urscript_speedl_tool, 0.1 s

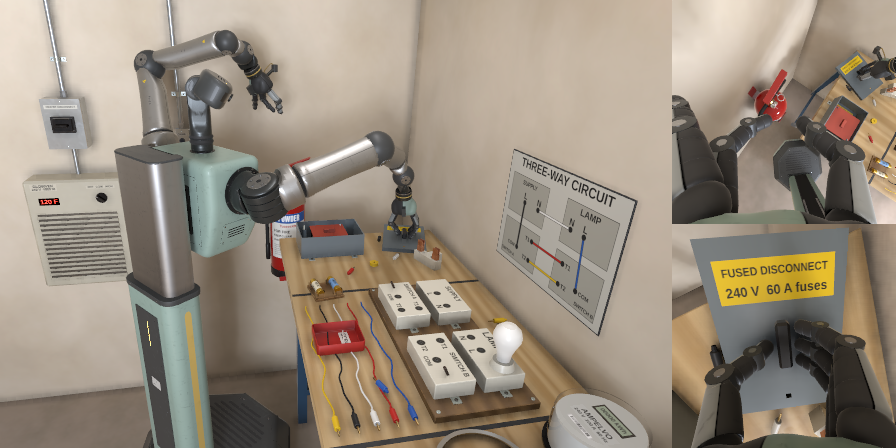R 274 685 1610, 12 98 17, 99 -9 -14, 24, tips 0 -22 145, 23 20 147, 0 20 147, -23 21 147. L -216 263 1741, 42 84 36, 66 -1 -75, 27, tips 0 24 145, 23 -102 130, 0 -21 146, -23 -102 130. Base. Camera 721, 1 38 93, 100 -2 0

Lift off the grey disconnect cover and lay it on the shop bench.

speedl(in_tool([0.000, 0.000, 0.000, 0.00, 0.00, 0.00]), a=5) # right
rq_move(194) # right
set_thumb([0.000, 0.000, 0.000]) # right
set_index([0.000, 0.000, 0.000]) # right
set_middle([0.000, 0.000, 0.000]) # right
set_ring([0.000, -0.027, 0.009]) # right
speedl(in_tool([0.000, 0.000, 0.000, 0.00, 0.00, 0.00]), a=5) # left
rq_move(199) # left
set_thumb([0.000, 0.000, 0.000]) # left
set_index([0.000, 0.000, 0.000]) # left
set_middle([0.000, 0.000, 0.000]) # left
set_ring([0.000, 0.000, 0.000]) # left
set_base([0.000, 0.000, 0.00])
